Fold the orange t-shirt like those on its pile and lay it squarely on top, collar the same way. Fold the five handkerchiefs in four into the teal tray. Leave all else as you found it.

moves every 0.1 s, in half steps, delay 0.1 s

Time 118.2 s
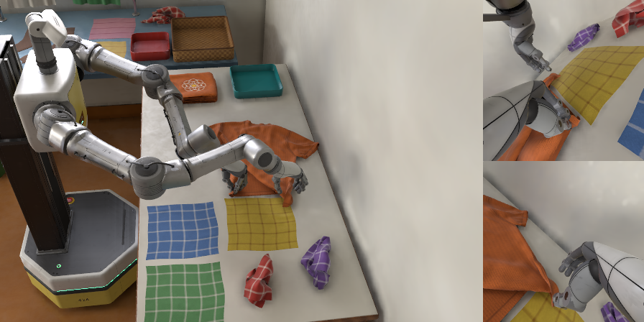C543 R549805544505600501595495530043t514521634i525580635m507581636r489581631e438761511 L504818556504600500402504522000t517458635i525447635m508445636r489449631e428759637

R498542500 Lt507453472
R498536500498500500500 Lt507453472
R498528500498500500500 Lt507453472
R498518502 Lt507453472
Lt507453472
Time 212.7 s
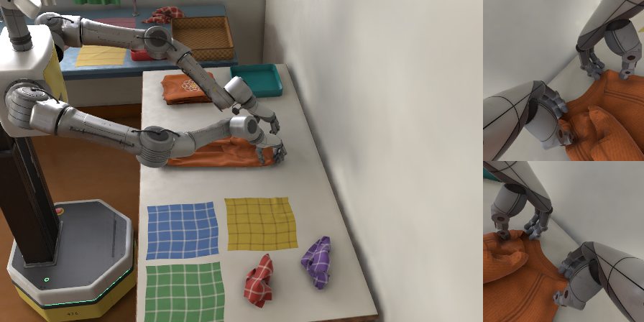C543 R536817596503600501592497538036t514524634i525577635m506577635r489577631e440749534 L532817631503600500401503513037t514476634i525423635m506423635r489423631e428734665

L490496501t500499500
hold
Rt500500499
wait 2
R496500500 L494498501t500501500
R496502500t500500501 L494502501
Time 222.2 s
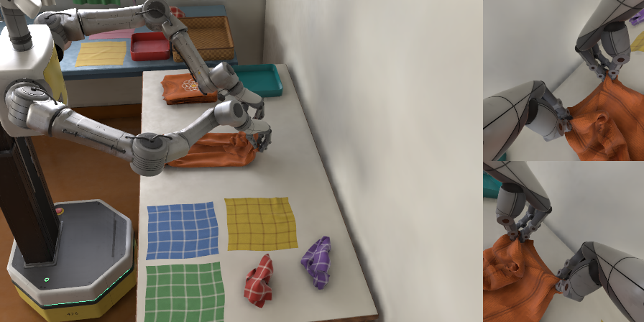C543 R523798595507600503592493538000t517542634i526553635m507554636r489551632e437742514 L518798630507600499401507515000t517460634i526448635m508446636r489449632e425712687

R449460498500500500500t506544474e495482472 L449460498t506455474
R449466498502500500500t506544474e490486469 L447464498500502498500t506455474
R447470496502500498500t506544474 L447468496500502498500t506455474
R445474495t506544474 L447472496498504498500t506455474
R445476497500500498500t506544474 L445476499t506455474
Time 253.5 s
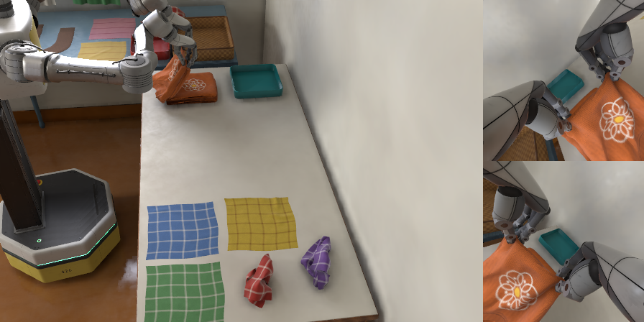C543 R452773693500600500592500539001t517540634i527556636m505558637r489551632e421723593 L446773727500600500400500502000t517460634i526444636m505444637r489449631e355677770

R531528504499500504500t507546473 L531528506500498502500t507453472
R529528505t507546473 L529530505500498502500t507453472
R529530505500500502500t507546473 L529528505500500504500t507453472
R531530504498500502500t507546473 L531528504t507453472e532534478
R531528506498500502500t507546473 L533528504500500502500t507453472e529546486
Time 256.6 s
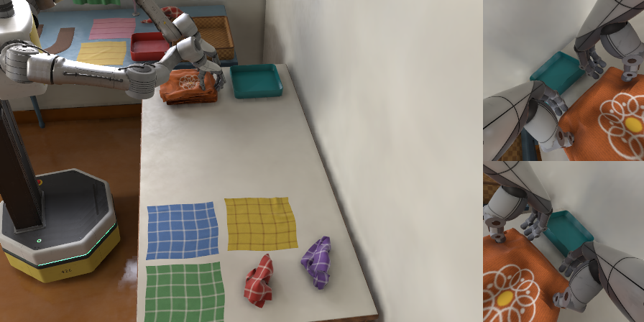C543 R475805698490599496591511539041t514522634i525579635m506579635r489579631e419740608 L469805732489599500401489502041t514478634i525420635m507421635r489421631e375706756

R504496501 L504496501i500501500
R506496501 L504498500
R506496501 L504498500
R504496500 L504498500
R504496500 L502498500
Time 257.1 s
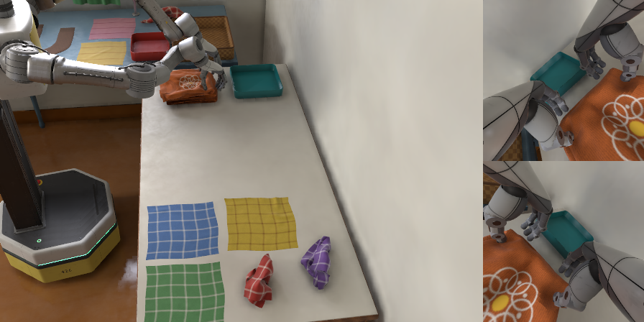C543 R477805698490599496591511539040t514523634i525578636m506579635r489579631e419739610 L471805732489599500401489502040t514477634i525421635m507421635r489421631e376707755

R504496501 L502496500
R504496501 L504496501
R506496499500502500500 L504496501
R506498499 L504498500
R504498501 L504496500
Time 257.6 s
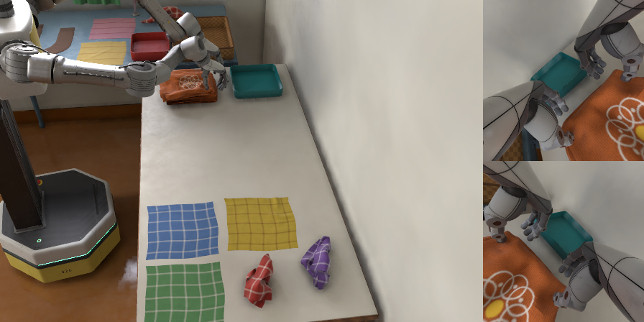C543 R479804698490599496592511539040t514523634i525578636m506579635r489579631e419739611 L473804732489599500401489502040t514477634i525421635m507421635r489421631e376708754

R504496501 L502496500
hold
hold
hold
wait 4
R498480498502500498500 L498478500502502498500
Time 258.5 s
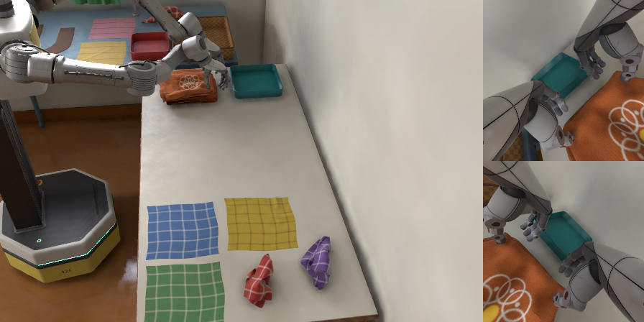C543 R480804699490599496592511538040t514523634i525578636m506579635r489579631e419739612 L474804732489599500401489502040t514477634i525421635m507421635r489421631e377709753

R498458498501500496500e504480498 L498458500501502496500
R495440495501500494500e505468489 L494442501499502494500
R489434493503500494500e506470485 L488436501499502494500
R474434489503498494500e505472471 L474434501499504494500
R457438481503498496500e503472457 L458436499499504494500
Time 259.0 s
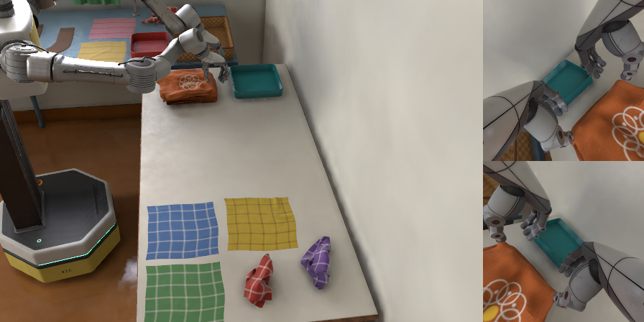C543 R480793698495600497592506539040t514523634i525578636m506579635r489579631e420733608 L473793733493600500400493503040t514477634i525422635m507421635r489421631e374701756

R443442475501498496500 L441440499499504494500
R432450472501498496500 L432448500499506494500
R430460472502498498500 L430460501500506496500e455464544
R434468474500498498500 L432470500500506498500e460470535
R436474474500496500500 L433476498498508500500
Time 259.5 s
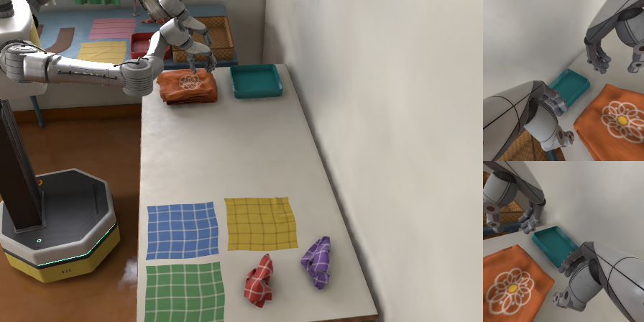C543 R465779692500600500591500540040t514523634i525578636m506579635r489579631e420727593 L459778733500600501400500508040t514477634i525422635m507421635r489421631e362686769

R434476472500496502500 L431478498498510502500
R432478470498496502500 L427480497500510502500
R430480470498494502500e496482470 L425482497500508502500
R426484471 L423486497498508502500
R428488471498496502500 L423490497498510502500
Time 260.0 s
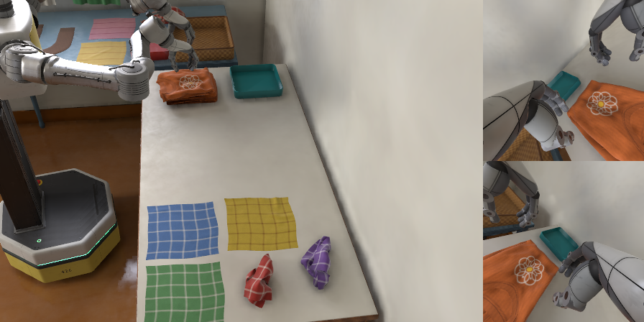C543 R447772684501600501590499544040t514523634i525578636m506579635r489579631e419723582 L441772732501600501401501516040t514477634i525422635m507421635r489421631e348681780

R439494475498496502500 L433494496498508502500e464490522
R453498482498496502500 L449498496500506502500
R474500487 L471500497
L490502499
hold
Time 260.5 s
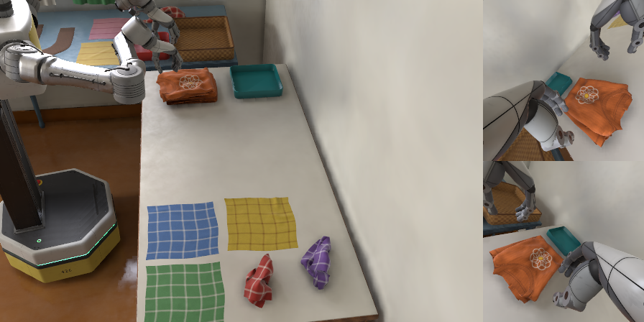C543 R433771678501600500588499547040t514523634i525578636m506579635r489579631e417722576 L426770732501600501402501522040t514477634i525422635m507421635r489421631e338679787

hold
hold
hold
B500499500
B501494499
B501487498
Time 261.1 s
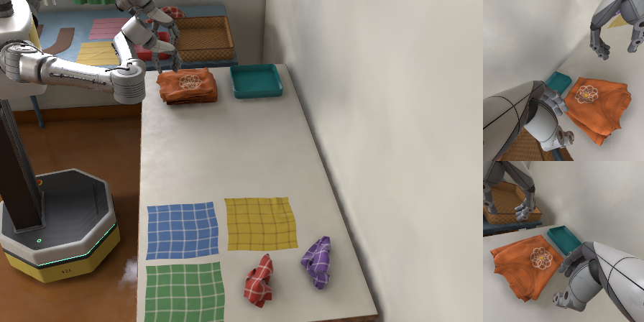C543 R433771678500600500588500547040t514523634i525578636m506579635r489579631e417722576 L426771732500600501402500522040t514477634i525422635m507421635r489421631e339679786

B502480497
B502473496
B503467495
B504461494
R498498498 B504455493
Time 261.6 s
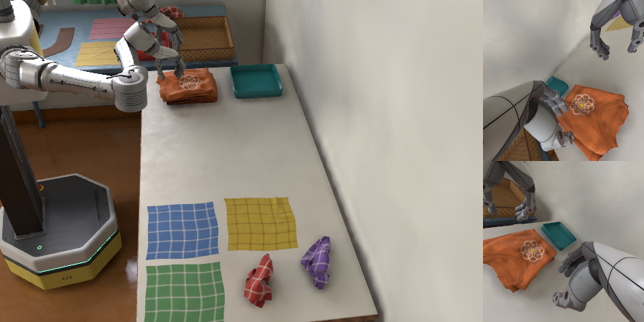C543 R438771665500600500589500546040t514523634i525578636m506579635r489579631e421722563 L431771719500600501403500523040t514477634i525422635m507421635r489421631e345679774

B504450492
B505446491
L498496496500500500500 B505441490
B505437490
B505434490
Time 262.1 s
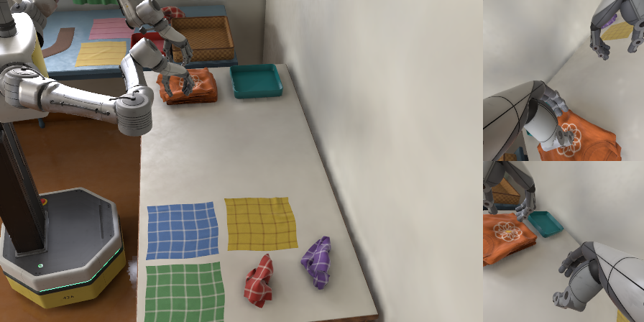C543 R449771634500600500590500543040t514523634i525578636m506579635r489579631e429722533 L444771688500600500404500526040t514477634i525422635m507421635r489421631e360679746

B506432489
B506430488
B506429488
B506428489
B506428489
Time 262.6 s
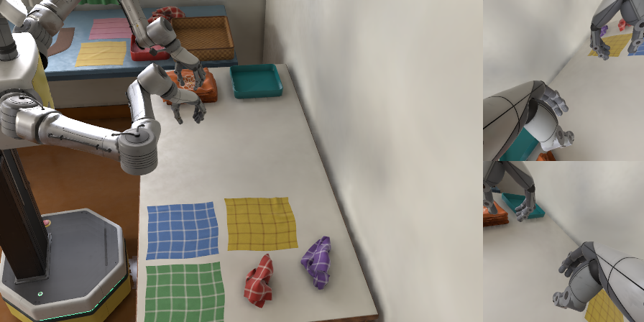C543 R462771592500600500592500539040t514523634i525578636m506579635r489579631e438722492 L460771646500600500405500530040t514477634i525422635m507421635r489421631e377679708

L498498498 B506429488
B506431488
B506433489
B505436490
B505439491
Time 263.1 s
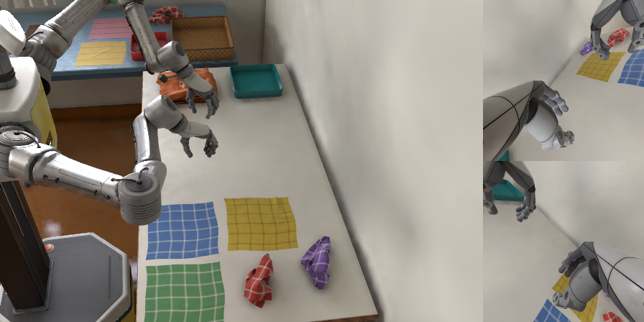C543 R474771548500600500594500535040t514523634i525578636m506579635r489579631e445722450 L474771602500600501406500534040t514477634i525422635m507421635r489421631e394679668

B505443491
B505448491
B504453492
B504458494
B503464495
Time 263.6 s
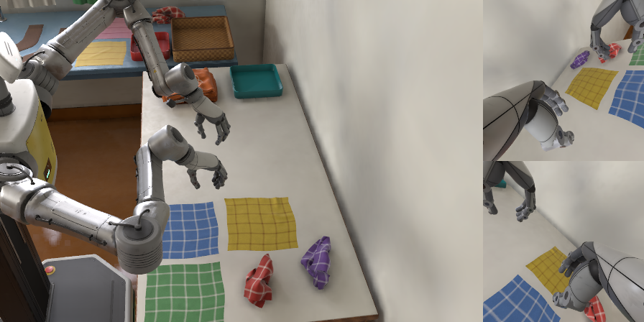C543 R483771511500600500595500531040t514523634i525578636m506579635r489579631e450722412 L484771565500600501407500538040t514477634i525422635m507421635r489421631e408679632

B503470495
B502477496
B501484497
B501490498
hold
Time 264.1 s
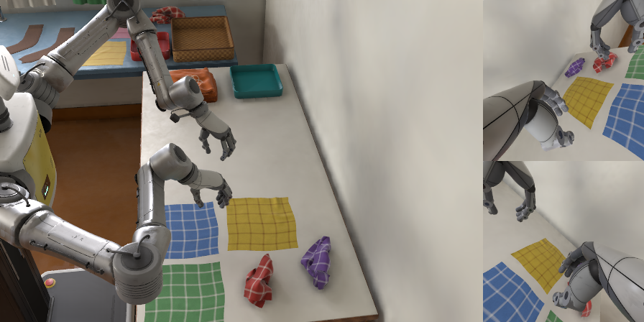C543 R485771496500600500595500530040t514523634i525578636m506579635r489579631e452722400 L488771550500600501408500539040t514477634i525422635m507421635r489421631e412679620

hold
hold
hold
hold
R516504498i500499500 L514504496500498500500i500501500
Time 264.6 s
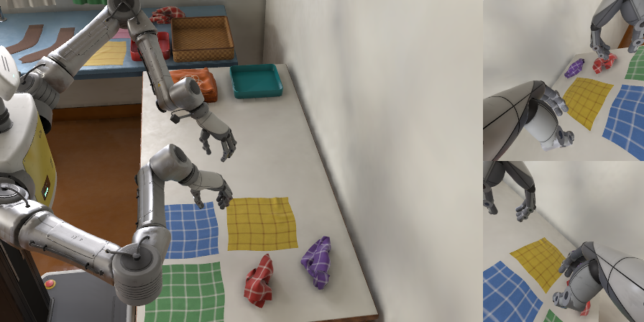C543 R486771496500600500595500530040t514523634i525578636m506579635r489579631e452722399 L488771550500600500408500539040t514477634i525422635m507421635r489421631e412679619

R534508502t501504500i500495500m500496500r500496500 L532510496500494500500t500497500i500504500m500504500r500504500
R555516503500502498500m500495500r500495500 L550518494500492498500t501496500i500505500r500505500
R565522504502504498500t501504500m500495500 L560524493500490498500m500505500
R569524502502504498500t500503500i500497500m500499500 L562528492500488498500t500497500
R567526502t501513497i499492498m500497499r500499500 L560528493500488496500t500493499i499505499e544532464
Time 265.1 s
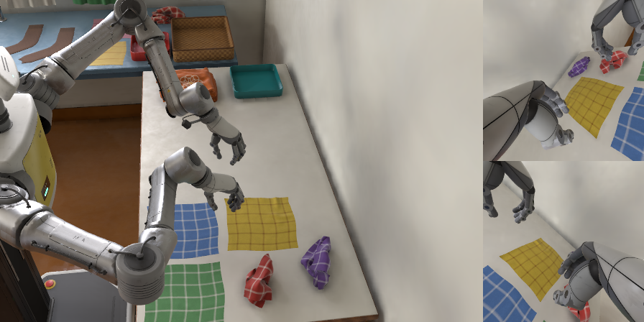C543 R497774497500600500596500529032t515526634i525574636m506574635r489575631e453724401 L498775549500600500406500534032t515474634i525426635m507425635r489426631e419683614

R565528502501504496500t500501500i501500500m500499500 L558528493500490496500t500501500i500501500e542536465
R563530502i500502500 L558532495500490498500t499500500i500501500e540540465
R563532502m500501501 L556534497500488496500i500498501e540542463
R563534502502504498500 L556534495500488496500e538544463
R561536503 L554536495500488496500i500499500
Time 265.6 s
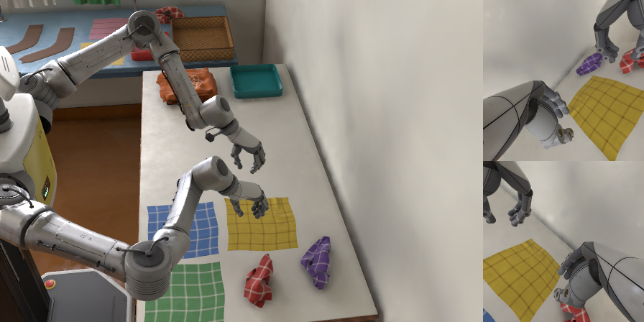C543 R515783498501600500596499527028t515529634i525573635m506573635r489574631e455730407 L515784547501600500403501524029t515472634i525428635m507427635r489426631e430691605

R559536503501502496500e510520535 L552538496500488496500
R557538503501504496500 L552538496500490496500
R559538501 L552538496502490498500
R563542500500502498500 L554542495502492498500
R563546502500504498500 L556544495500492498500e533556440
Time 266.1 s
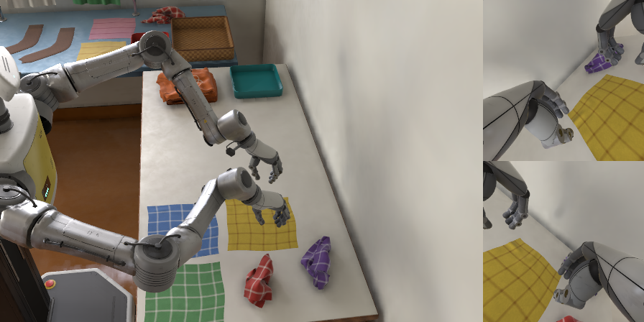C543 R532794498502600501597498523029t515528634i524573635m506573636r489574631e458735416 L530794546502600500401502514029t515472634i525427635m507427635r489426631e438703595

R559550503 L554548497500492498500e528558436
R553552502501502496500 L546550498501492496500
R536556502500502496500 L530554498501494496500
R518556502500504496500 L516556500500494498500
R506550501 L504550500
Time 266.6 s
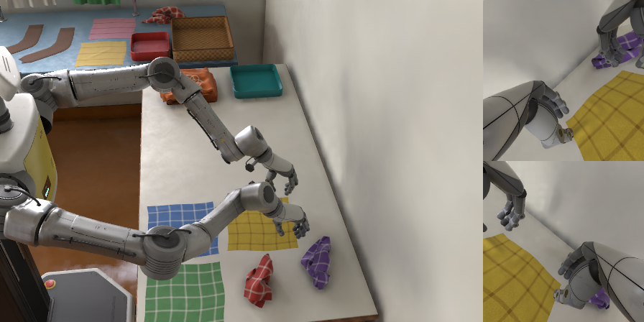C543 R548808499502600501598498521029t515528634i524573635m506573636r489574631e459743430 L544808545502600500400502508029t515472634i525427635m507427635r489426631e444718581

R500542500 L498538500
R498522498 L496520500502500498500
hold
hold
hold
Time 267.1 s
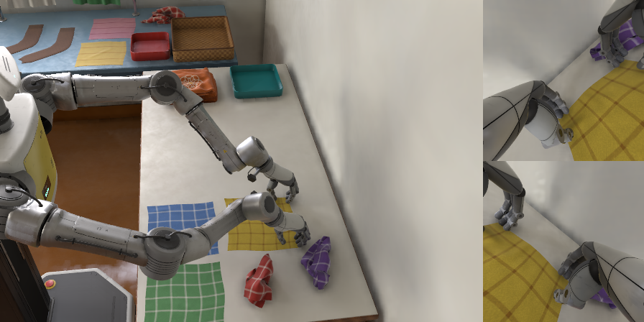C543 R549817499503600501598497520029t515528634i524573635m506573636r489574631e458749433 L545817545503600500400503506029t515472634i525427635m507427635r489426631e445726579

R496498500
hold
hold
R498502500 L496500500
R498504500 L496502500
R496506499 L496504499
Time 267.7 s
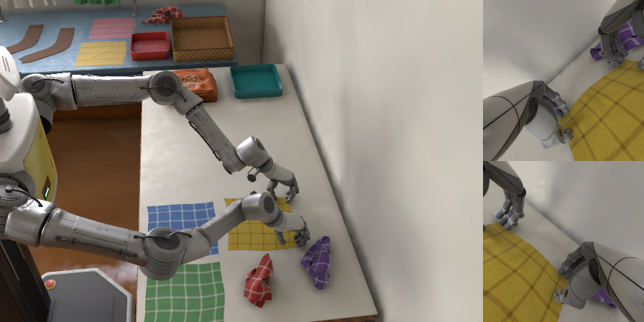C543 R549818499503600501598496520029t515528634i524573635m506573636r489574631e458750434 L545818545503600500400503506029t515472634i525427635m507427635r489426631e445726579

R496506499 L496504499
R498508498
L496504500t500500501
Rt500499501
R498508498500500500500
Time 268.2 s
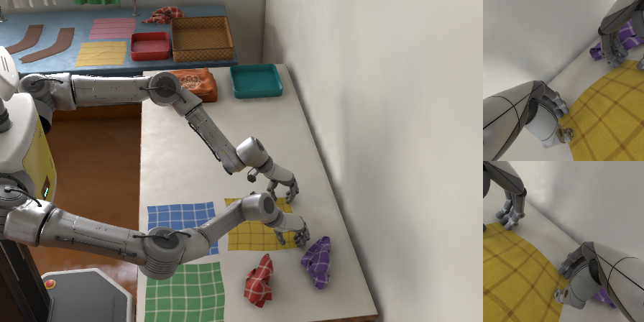C543 R549818499503600501598497520028t515529634i524573635m506573636r489574631e457750434 L545818545503600500400503506029t515472634i525427635m507427635r489426631e445727578

hold
hold
Rt500503500i500497500m500496500r500497500 L494506501t501496500i500503500m500503500r500503500
R494508499t501504500i500496500m500494500r500496500 L492504501t501495500i500505500m500504500r500505500
R492506499t501505500i500495500r500496500 L490504499t501495500i500505500m500505500
R492506499i500495500m500494500r500496500 L492504499t501495500i500505500m500505500r500505500
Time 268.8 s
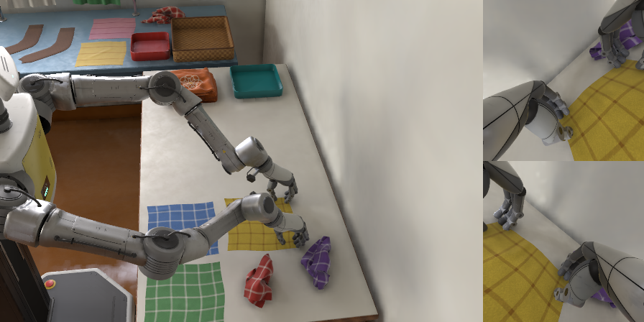C543 R548818499503600501598497520022t515531634i524570635m506569636r489571631e457750434 L544818545503600500400503506022t515468634i525431635m507430635r489430631e445727579

R492506499t501504500i500495500m500494500r500496500 L492504499t501496500i500505500m500505500r500505500
R490506501t501504500i500495500m500494500r500496500 L490504499t501496500i500505500m500505500r500505500
R490506501i500495500m500494499r500496500 L490504499t501496500i500505500m500505500r500505500
R490506501t500503500i500495500m500494499r500496500 L490504501t501496500i500505500m500505500r500505500
R492506501t500503501i500495500m500495500r500496500 L490504501i500505500m500505500r500505500
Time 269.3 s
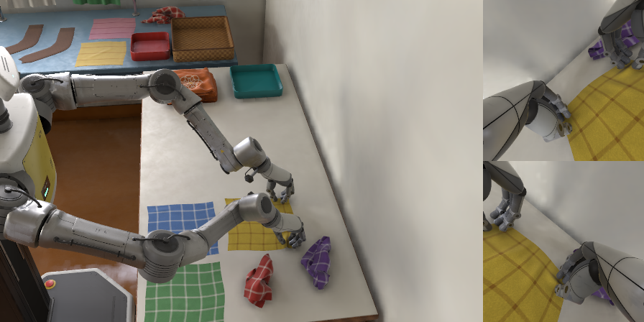C543 R547818499503600501598497520006t517538634i524562636m506559635r489564631e457751432 L543818545503600500400503506006t517461634i525439636m507439635r489438631e444726581

R494506501t500502501i500495500m500496500r500495500 Lt501497500i500506500m500505500r500505500
Rt500503500i500495500m500495500r500495500 Lt500497501i500506500m500505500r500505500
Rt501505500i500494500m500495500r500495500 Lt500497500i500506499m500505500r500505500
Rt501505500i500494499m500495500r500495500 L496506500t501496500i500506498m500505500r500505500
R498508498t501505500r500495500 Lt501494500i500504499m500505500r500505500
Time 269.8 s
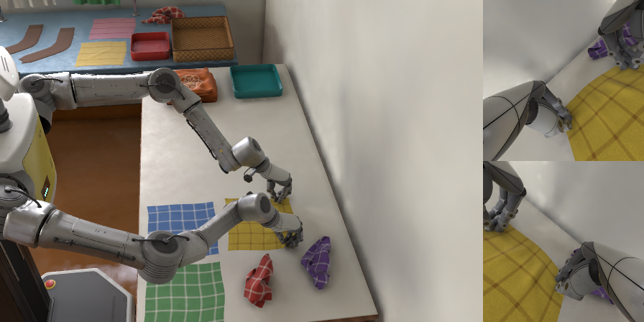C543 R546818499503600501598496520000t517541635i525555636m507554636r489558631e457751431 L542818545503600500400503506000t517457635i525446636m507445635r489445631e444726582

Rt501507499r500495500
Rt501512496i499495498m500495497r500496500 Lt501493499
Rt504529488i496486494m499490495 Lt502480493i496510496m499506497
Rt506544476i493477488m498485492 Lt505463482i494520491m498511494
Rt507546472i493475486m498484491 Lt507452470i492528485m498515490
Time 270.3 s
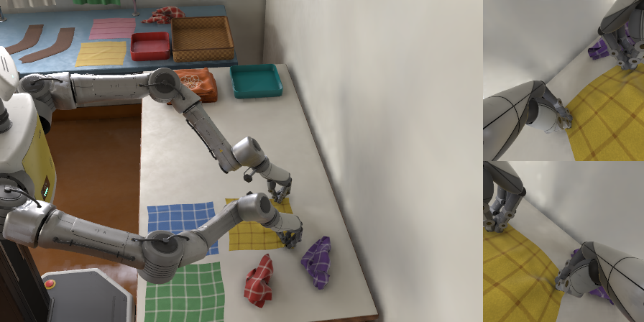C543 R546818499504600501598496520000t517544635i523553635m507553636r489551631e457751431 L542818545503600500400503506000t518454635i525446636m507448636r489449631e444726582

R496508499t506544472 L496504500t507454471
R496498499t506541473 L496496499t506458472i492530484m500507495
R494490499t506540474m499496497 L494486499t506459473m500502499
R494482499t505539475m500497498 L492480501t506460473
R494476499t505539475 L492476501t506460474m500502499
